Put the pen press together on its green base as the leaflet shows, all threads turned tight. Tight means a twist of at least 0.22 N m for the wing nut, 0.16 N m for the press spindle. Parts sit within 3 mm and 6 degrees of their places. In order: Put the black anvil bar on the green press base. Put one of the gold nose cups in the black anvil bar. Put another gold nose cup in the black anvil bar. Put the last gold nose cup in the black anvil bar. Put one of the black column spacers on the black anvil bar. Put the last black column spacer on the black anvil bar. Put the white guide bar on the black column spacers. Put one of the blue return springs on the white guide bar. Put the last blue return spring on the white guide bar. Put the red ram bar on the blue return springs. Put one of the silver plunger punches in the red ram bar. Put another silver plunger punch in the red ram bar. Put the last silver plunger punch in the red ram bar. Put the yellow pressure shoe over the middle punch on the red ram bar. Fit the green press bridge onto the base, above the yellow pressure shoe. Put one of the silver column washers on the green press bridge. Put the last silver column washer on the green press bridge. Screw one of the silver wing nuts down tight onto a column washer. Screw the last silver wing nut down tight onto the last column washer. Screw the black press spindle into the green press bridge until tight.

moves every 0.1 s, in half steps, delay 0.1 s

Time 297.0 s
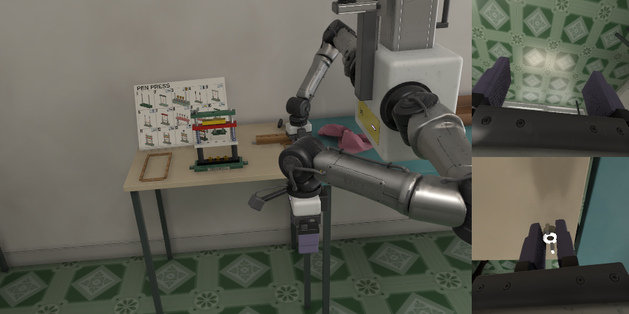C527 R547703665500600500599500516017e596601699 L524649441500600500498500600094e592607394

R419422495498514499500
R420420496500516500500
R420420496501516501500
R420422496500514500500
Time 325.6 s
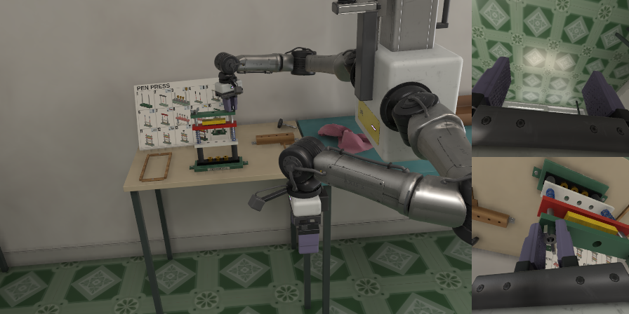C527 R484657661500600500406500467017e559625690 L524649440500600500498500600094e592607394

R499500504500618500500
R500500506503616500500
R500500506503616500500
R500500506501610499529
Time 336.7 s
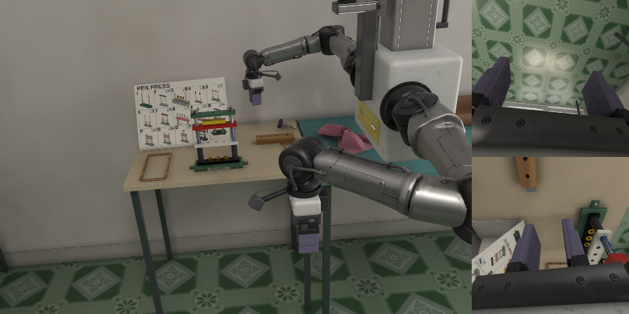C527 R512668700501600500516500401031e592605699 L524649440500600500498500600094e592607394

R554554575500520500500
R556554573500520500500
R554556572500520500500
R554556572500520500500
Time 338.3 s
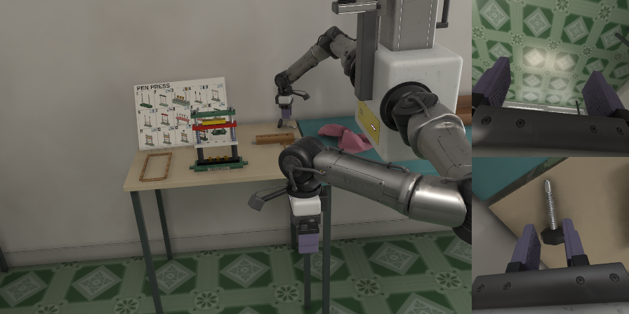C527 R547703746502600500472500404031e592609699 L524649440500600500498500600094e592607394

R501546496500506506500
R501554496502504504500
R500544497
R500538500
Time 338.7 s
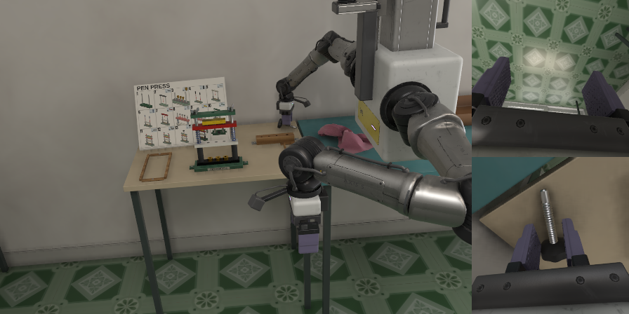C527 R547713745499600500469500405031e590615698 L524649440500600500498500600094e592607394

R499532501
R500518500
R500506500
hold
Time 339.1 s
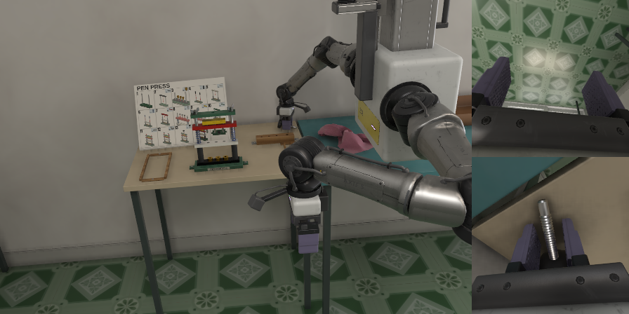C527 R547717745499600500469500405031e588618698 L524649440500600500498500600094e592607394

R499500501500500500469
hold
hold
hold
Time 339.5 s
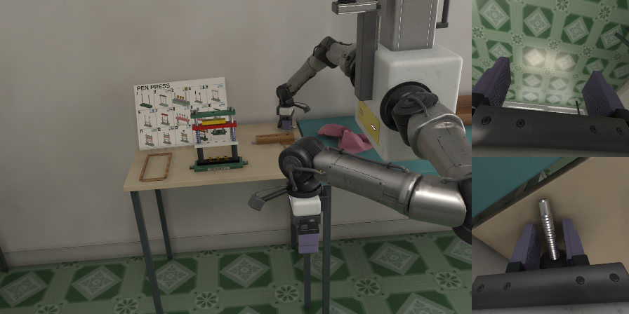C527 R547717746499600501469500405030e588618698 L524649440500600500498500600094e592607394

hold
hold
hold
hold
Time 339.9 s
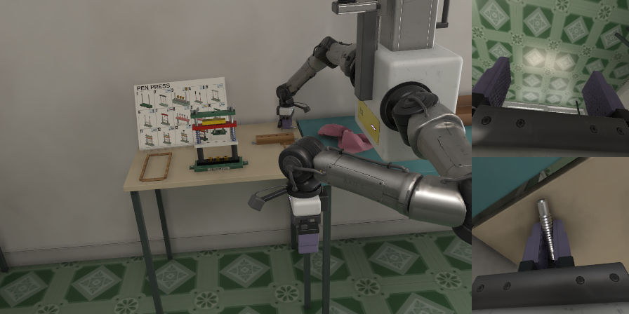C527 R547717746499600501469500405011e588618698 L524649440500600500498500600094e592607394

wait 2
R495466493499498502500
R486436485496494507500
R464424468491482516500
R441434443486472525500
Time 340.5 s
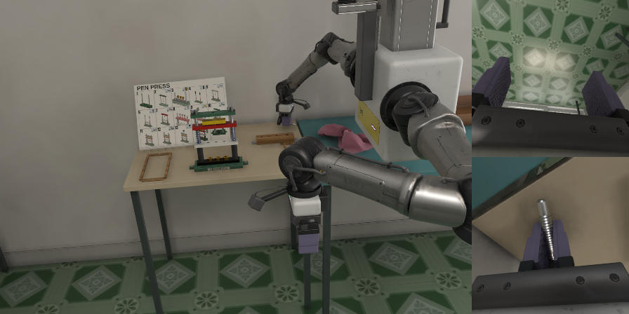C527 R545709743496600499473498404011e592610699 L524649440500600500498500600094e592607394

R429438427482468529500
R427440425481468531500e523476501
R427438428481466531500e518488500
R427436428482466532500
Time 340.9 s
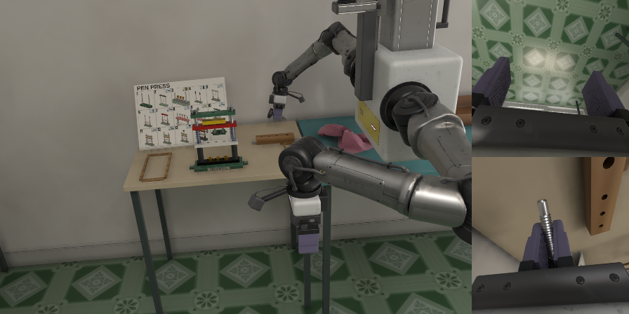C527 R532698730480597486494485401011e596605699 L524649440500600500498500600094e592607394

R429438427482466532500
R430438425481466531500
R429436427481466531500
R429438427481468531500
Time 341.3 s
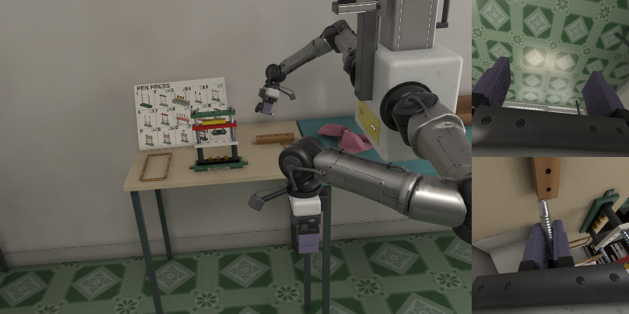C527 R515683713463586465527473407011e597604699 L524649440500600500498500600094e592607394

R430438425482468532500
R432436426482466532500
R433436428482466532500
R433438428482466529500
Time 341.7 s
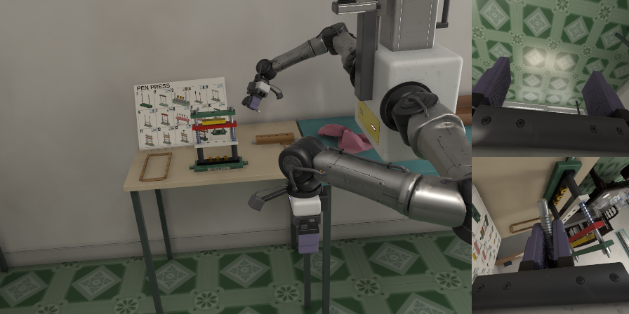C527 R501669697456571444555472421011e592607699 L524649440500600500498500600094e592607394

R434436426482468529500
R434436426481468531500
R435438429482466532500
R435438429484466531500
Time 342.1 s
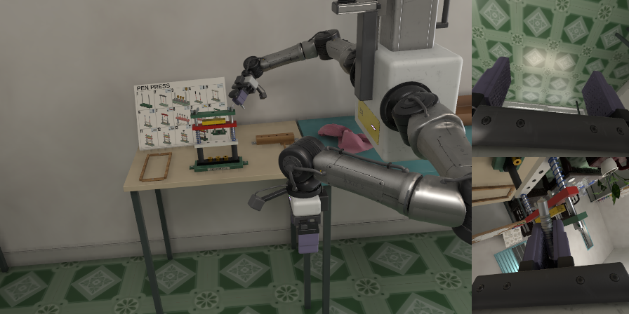C527 R489658684457555428575476438011e585611698 L524649440500600500498500600094e592607394

R434442426484468531500
R433448425481468531500
R434460426482468529500
R439472430483470528500e413532463
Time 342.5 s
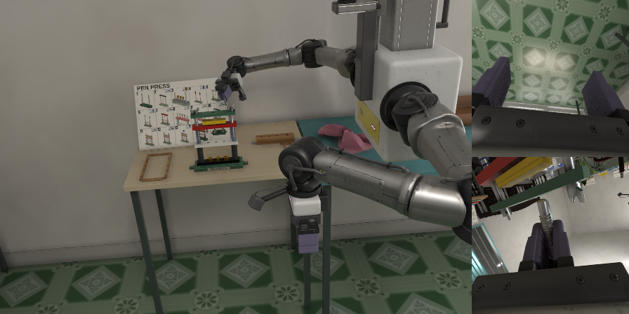C527 R475645668467536413591489461011e570619694 L524649440500600500498500600094e592607394

R459498453490480518500e439524470
R482520478495492509500e471514485
R497522497
R500508500500500500500
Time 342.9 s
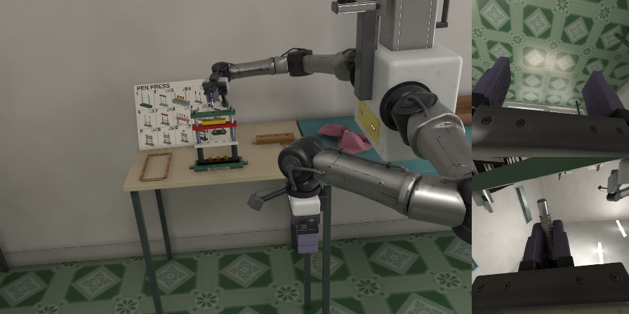C527 R465644658477524406597500476011e557624688 L524649440500600500498500600094e592607394

hold
hold
R502500501
hold
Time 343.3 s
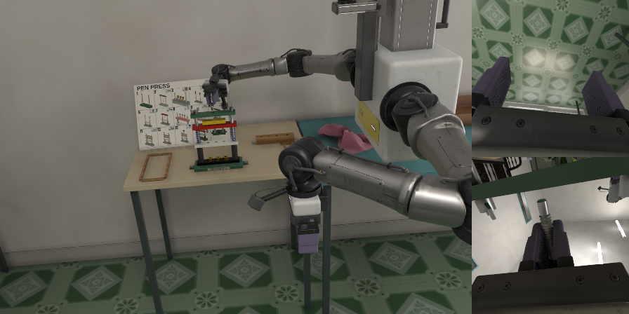C527 R465645658477524406597500476011e556624688 L524649440500600500498500600094e592607394

hold
hold
hold
R501502501
R499506501
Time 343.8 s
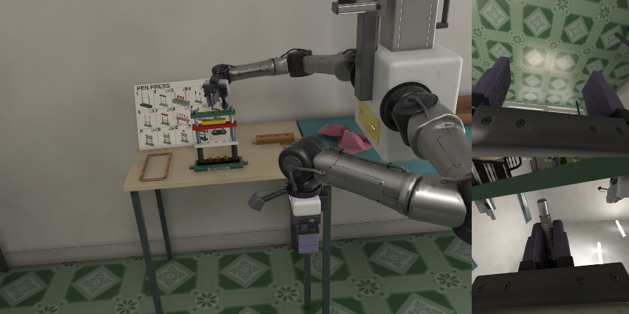C527 R466645658477524406597500476011e557624688 L524649440500600500498500600094e592607394

R499508501
R497510500
R499510501
R500510500
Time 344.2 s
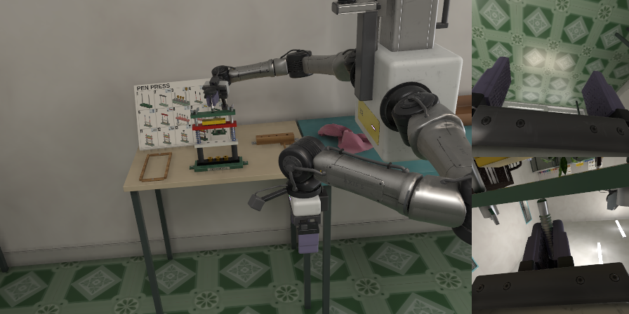C527 R465647658477524406597500476011e556625688 L524649440500600500498500600094e592607394

R500510500
R500510500
R500510500
R500510500
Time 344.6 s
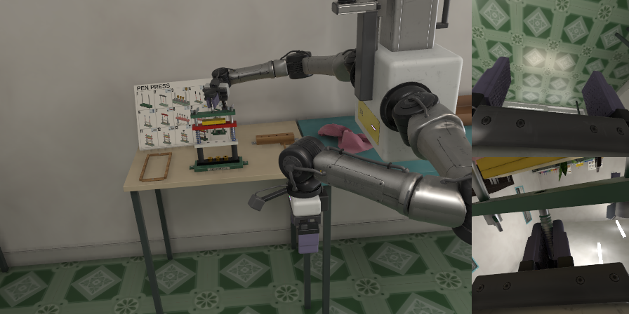C527 R465649658477524406597500476011e556626688 L524649440500600500498500600094e592607394

R500510500
R500510500
hold
R500502500
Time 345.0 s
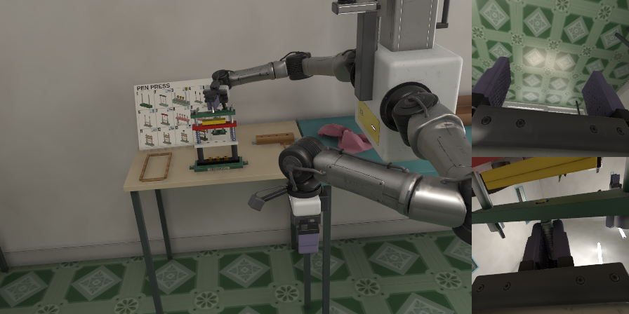C527 R465651658477524406597500476011e556627687 L524649440500600500498500600094e592607394

hold
R500502500
hold
R500502500500500500540
R500502500500500500540
R500502500500500500540
R500502500500500500540
R500500500500500500540
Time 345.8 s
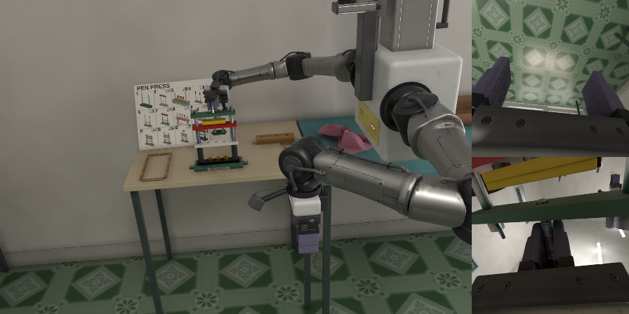C527 R465651658477524406597500476020e556627687 L524649440500600500498500600094e592607394

R500500500500500500533
hold
hold
hold
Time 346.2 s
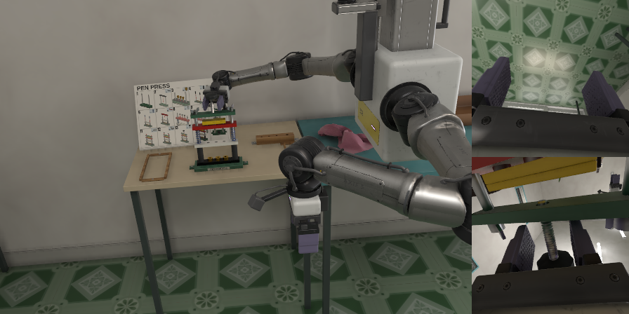C527 R465652658477524406597500476056e556627687 L524649440500600500498500600094e592607394

hold
R500498500510498498500
R500496500528494495500
R500492500544492496500
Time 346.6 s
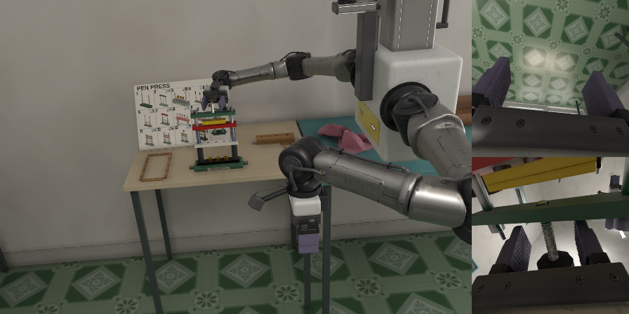C527 R466651658478529407597500477058e555625688 L524649440500600500498500600094e592607394

R502492501553492494500
R502492504556490494500
R502492504559490493500
R500490503558490495500
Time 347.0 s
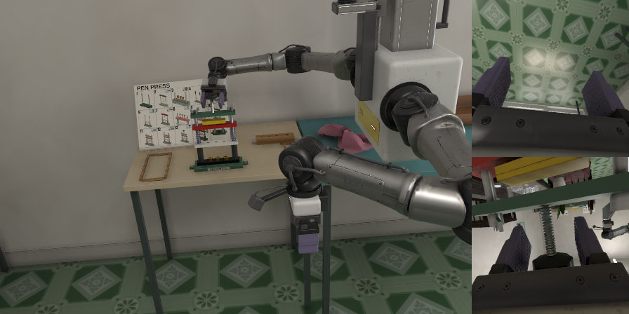C527 R466650659485559421599503483058e554619688 L524649440500600500498500600094e592607394

R502488504558490495500
R502488507558490492500
R502486507558490492500
R499486507556490494500
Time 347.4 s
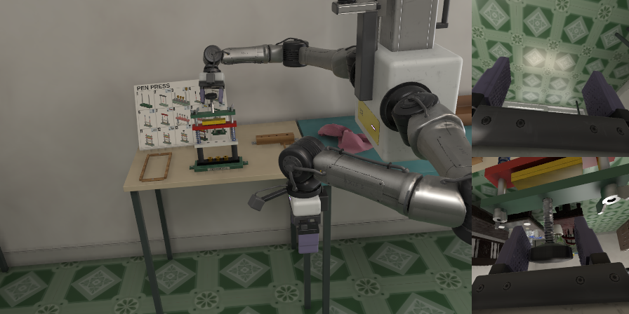C527 R466647660494590456600504493058e550612686 L524649440500600500498500600094e592607394

R499486507555490495500e477470487
R500486506549492495500
R502488504539494495500
R500494503525496496500
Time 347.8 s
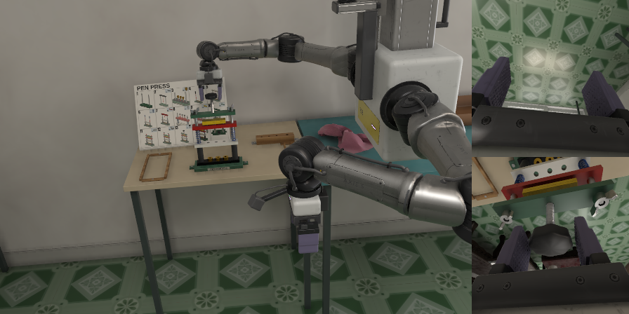C527 R466644661499600492600501501058e545607684 L524649440500600500498500600094e592607394

R500496500511498499500
hold
hold
hold
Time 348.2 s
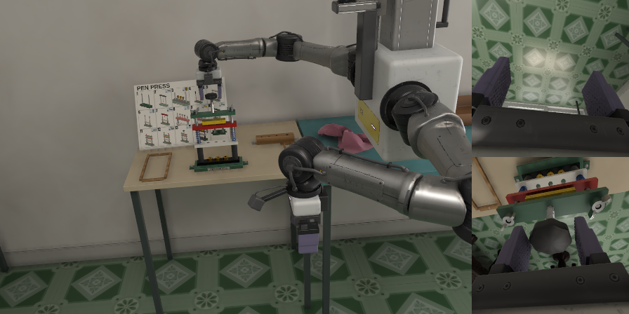C527 R466644661500600500600500502058e545606683 L524649440500600500498500600094e592607394

hold
hold
R499502499
hold
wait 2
